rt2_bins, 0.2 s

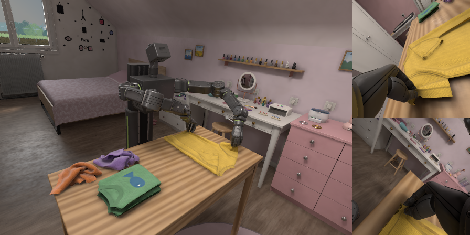R 321 131 822, 0 1 -100, 0 100 1, 0, tips 14 32 105, 21 41 105, 4 41 106, -11 38 103, -23 40 92. L 631 185 843, 0 0 -100, -52 86 0, 0, tips 11 -31 105, 15 -43 105, 4 -41 106, -10 -39 102, -23 -40 92. Base. Camera 1100 -755 1387, -67 64 -37, 67 74 8

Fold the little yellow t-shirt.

0 127 124 132 129 128 128 255 128 128 128 128 128 128 128 128 128 128 128 128 128 128 128 128 118 140 129 129 125 255 128 128 128 128 128 128 128 128 128 128 128 128 128 128 128 128 128 128
